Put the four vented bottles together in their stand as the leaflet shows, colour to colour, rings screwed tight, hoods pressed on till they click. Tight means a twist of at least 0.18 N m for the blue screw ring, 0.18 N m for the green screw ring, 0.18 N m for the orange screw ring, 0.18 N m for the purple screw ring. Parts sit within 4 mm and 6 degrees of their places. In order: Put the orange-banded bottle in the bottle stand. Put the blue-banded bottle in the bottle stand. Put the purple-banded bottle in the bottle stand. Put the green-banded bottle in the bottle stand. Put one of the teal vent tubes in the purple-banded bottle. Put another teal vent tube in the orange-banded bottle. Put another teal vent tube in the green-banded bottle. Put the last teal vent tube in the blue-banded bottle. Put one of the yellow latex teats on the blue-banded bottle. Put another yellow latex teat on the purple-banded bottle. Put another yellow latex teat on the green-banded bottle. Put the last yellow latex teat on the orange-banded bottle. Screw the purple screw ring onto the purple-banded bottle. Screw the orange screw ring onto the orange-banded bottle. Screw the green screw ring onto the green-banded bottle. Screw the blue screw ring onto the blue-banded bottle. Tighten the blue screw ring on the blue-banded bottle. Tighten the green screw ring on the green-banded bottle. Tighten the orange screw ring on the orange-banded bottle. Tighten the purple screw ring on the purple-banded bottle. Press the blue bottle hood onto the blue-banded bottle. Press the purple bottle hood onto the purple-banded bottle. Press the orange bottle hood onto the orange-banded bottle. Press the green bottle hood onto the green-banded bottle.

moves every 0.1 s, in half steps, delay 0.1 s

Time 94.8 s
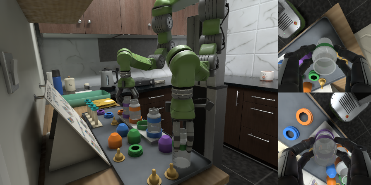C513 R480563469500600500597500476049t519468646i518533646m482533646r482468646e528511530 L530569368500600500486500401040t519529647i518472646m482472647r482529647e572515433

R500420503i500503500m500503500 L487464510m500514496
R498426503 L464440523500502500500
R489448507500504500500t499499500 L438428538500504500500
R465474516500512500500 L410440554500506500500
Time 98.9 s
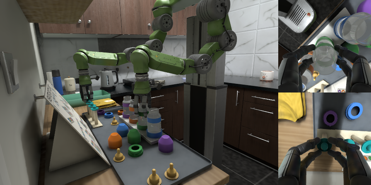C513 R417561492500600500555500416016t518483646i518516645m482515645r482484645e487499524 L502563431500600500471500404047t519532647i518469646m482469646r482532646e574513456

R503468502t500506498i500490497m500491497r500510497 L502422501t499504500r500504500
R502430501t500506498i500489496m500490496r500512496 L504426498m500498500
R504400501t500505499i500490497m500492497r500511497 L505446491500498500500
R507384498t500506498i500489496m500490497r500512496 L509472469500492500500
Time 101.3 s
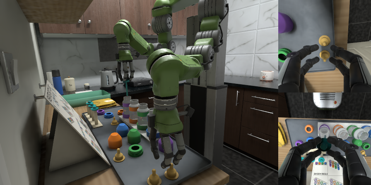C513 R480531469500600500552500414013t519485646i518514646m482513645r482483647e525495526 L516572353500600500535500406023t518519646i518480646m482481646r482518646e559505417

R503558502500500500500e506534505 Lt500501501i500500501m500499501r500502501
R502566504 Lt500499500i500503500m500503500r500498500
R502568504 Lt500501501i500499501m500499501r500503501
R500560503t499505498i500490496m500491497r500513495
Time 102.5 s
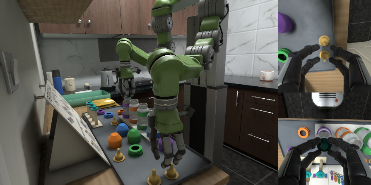C513 R481552469500600500552500414022t518480645i518518646m482518645r482482645e527508528 L516572353500600500535500406023t519520647i518480647m482481646r482520646e559506417

R500486503r500490501
R499474504r500491501
R488468506t500499500m500502500r500496501
R474472508r500500501
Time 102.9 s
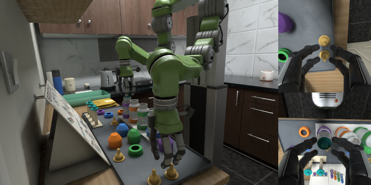C513 R480548469500600500552500414035t519474647i518526646m482525647r482472646e526506528 L516572353500600500535500406023t519520647i518480647m482481646r482520646e559506417

R443482511r500502500
R414494516
R389500522
R373498526499498502500
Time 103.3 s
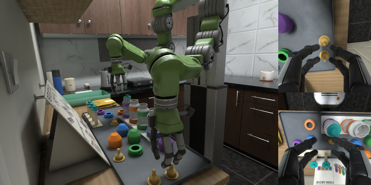C513 R463546472501600500552500414036t519474647i518526646m482526647r482474647e517503524 L516572353500600500535500406023t519520647i518480647m482481646r482520646e559506417

R368498526
R369500528
R381516526500500503500
R396532523
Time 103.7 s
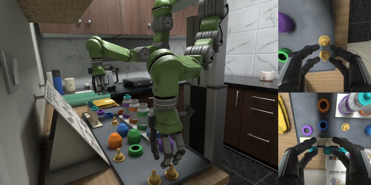C513 R436548476501600500553500415036t519474647i518526646m482526647r482474647e499497519 L515572353500600500535500406023t519520647i518480647m482481646r482520646e559506417

R425538518e448486492
R453532512
R479520507
hold
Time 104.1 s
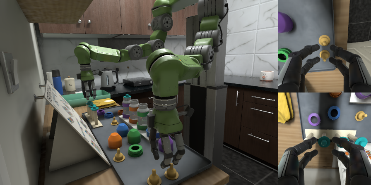C513 R424555479501600501552500415036t519474647i518526646m482526647r482474647e491495518 L515572353500600500535500406023t519520647i518480647m482481646r482520646e560505417

hold
R503498500499498502500
hold
hold
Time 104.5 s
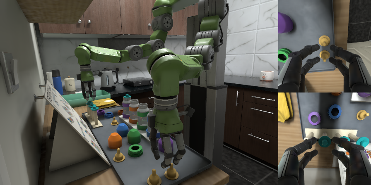C513 R425555478500600500553500415036t519474647i518526646m482526647r482474647e491496518 L516571353500600500535500406023t519520647i518480647m482481646r482520646e560505417

hold
R502498504
R500504503
R500518500
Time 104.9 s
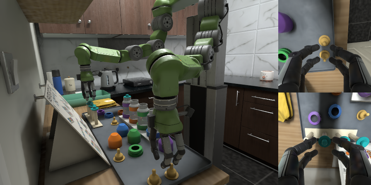C513 R424555478500600500553500415036t519474647i518526646m482526647r482474647e491496518 L516572353500600500535500406023t519520647i518480647m482481646r482520646e560505417

R500528500
R500528500
R502522501t500506500i500495500m500494500r500505500
R502516501t500511500i500489500m500489500r500511500
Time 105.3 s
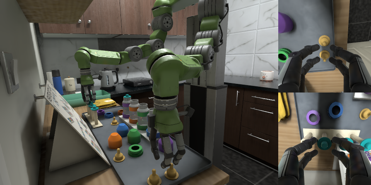C513 R424561478500600500553500415031t519477647i518524646m482523647r482476647e491498518 L515572353500600500535500406023t519520647i518480647m482481646r482520646e560505417

R502508504t500512500i500488500m500488500r500512500
Rt500502499i500498499m500498499r500502499
Rt500503498i500495498m500495498r500504498
Rt500504497i500493496m500493496r500505497
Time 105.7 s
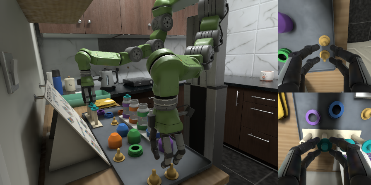C513 R424562478500600500553500415021t519482646i518519646m482519646r482481646e491498518 L516571353500600500535500406023t519520647i518480647m482481646r482520646e560505417

Rt500506498i500492498m500492497r500507498
Rm500493498
R502492504
R502478504t500504499i500493498m500493498r500507498
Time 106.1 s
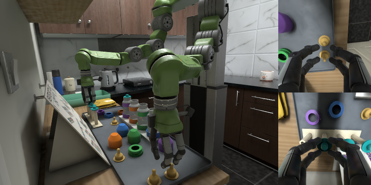C513 R424561478500600500553500415014t519485645i518516646m482515645r482484646e491498518 L516572353500600500535500406023t519520647i518480647m482481646r482520646e559505417

R500446503t500505498i500492497m500492497r500509497
R502410501t499504499m500493498
R504386501t499505499m500492498
R510380497t499506498i500490496m500491496r500510496
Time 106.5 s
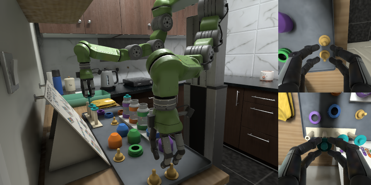C513 R424545478500600500553500415013t519486645i518515646m482515645r482484646e491492518 L515572353500600500535500406023t519520647i518480647m482481646r482520646e559505417

R529398489t499507498i500489496m500489496r500512496
R558430477t499507497i500488495r500513495
R590464466m500489496
R614484455501498498500
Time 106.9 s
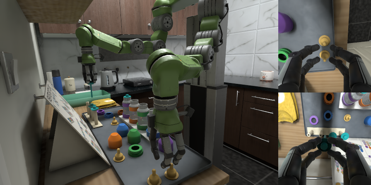C513 R435530473499600500553500415013t519486646i518515646m482514645r482484646e497487517 L515572353500600500535500406023t519520647i518480647m482481646r482520646e560505417

R629494448
R634498445501498498500e572504495 Le497500498
R636500446e570498499 Le497502498
R633500447500498497500e562502495
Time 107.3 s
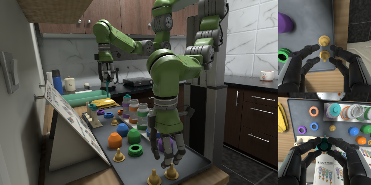C513 R462529462499600500554501416013t519486646i518515646m482514645r482484646e513489517 L516571353500600500535500406023t519520647i518480647m482481646r482520646e559506417

R628502450500496497500e552508492
R619500451e544508489
R598500462e534506489
R568500474e520502490
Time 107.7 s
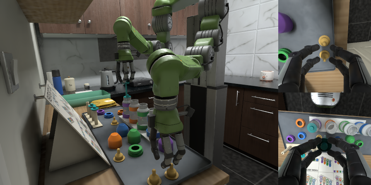C513 R486529452499600500556501417013t519486646i518515646m482514645r482484646e523491516 L516572353500600500535500406023t519520647i518480647m482481646r482520646e559506417

R538498487
Rt499504499i500493498m500493498r500508497
hold
R502498504
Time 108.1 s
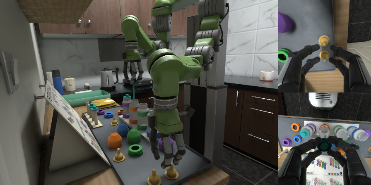C513 R491529450500600500556500417013t519486646i518515646m482514645r482484646e525491515 L516572353500600500535500406023t519520647i518480647m482481646r482520646e559506417

Ri500493497
R502510504
R500530503
R499550504e500526503
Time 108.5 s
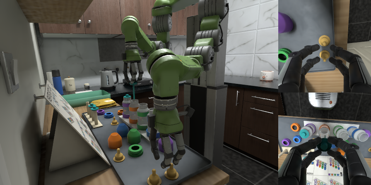C513 R491532450500600500556500417013t519486646i518515646m482514645r482484646e525493515 L516572353500600500535500406023t519520647i518480647m482481646r482520646e559506417

R499564504e504528508
R500570503
R502566504t499505497i500492496m500492497r500510496
R502550504t499507497i500490496m500490496r500511496
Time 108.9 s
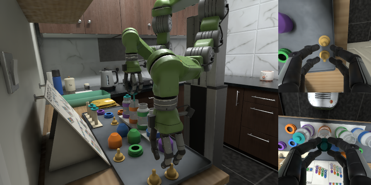C513 R491546450500600500556500417013t519486646i518515646m482514645r482484646e526500517 L516572353500600500535500406023t519520647i518480647m482481646r482520646e559507417

R502534504i500489495m500489496r500513495
R500520503t499504499i500493498m500493498r500508497
R500512503
R500508503t499503499i500495498m500495498r500507497
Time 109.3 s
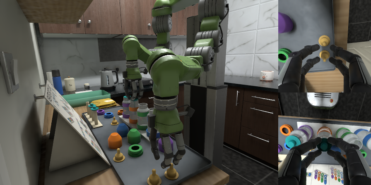C513 R491552450500600500556500417013t519486646i518515646m482514645r482484646e526503518 L516572353500600500535500406023t519520647i518480647m482481646r482520646e559507417

R500504503t499498500i500501499m500501500r500501499
Rt499492501i500508501m500508501r500494501
R502502504t500490501i500510501m500511501r500491501
R502494504t500489501i500509501m500510501r500490501
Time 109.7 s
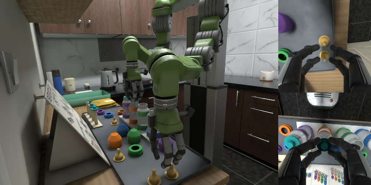C513 R491552450500600500556500417025t518479646i518521646m482520646r482481646e526503518 L516572353500600500535500406023t519520647i518480647m482481646r482520646e559506417

R502478504r500491501
R494468505t500497500
R484470508r500499500
R459478514t500501500
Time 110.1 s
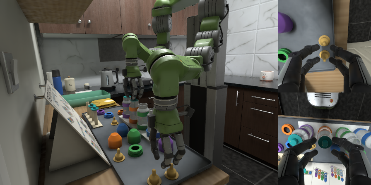C513 R489547450500600500556500417036t518473647i518526647m482525646r482473647e525501517 L516572353500600500535500406023t519520647i518480647m482481646r482520646e559507417

R427490522500502500500
R395496530
R376500535500504500500
R365498537
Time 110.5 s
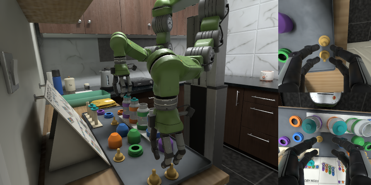C513 R469546455500600500554500416035t518474647i518526647m482526646r482474647e516498515 L516572353500600500535500406023t519520647i518480647m482481646r482520646e559507417

R364498538500504500500
R369506538500504503500
R379522535
R401534529499502504500
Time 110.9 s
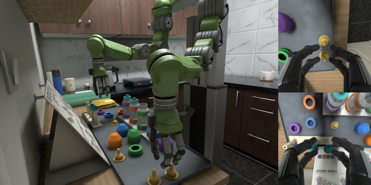C513 R442549462501600501553500415035t518474647i518526647m482526646r482474647e500494512 L515572353500600500535500406023t519520647i518480647m482481646r482520646e560507417

R433538521498502503500
R465530513
hold
R500502503
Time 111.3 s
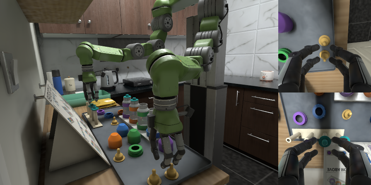C513 R432554465500600500552500414035t518474647i518526647m482526646r482474647e494494512 L515572353500600500535500406023t519520647i518480647m482481646r482520646e560507417

hold
hold
hold
hold
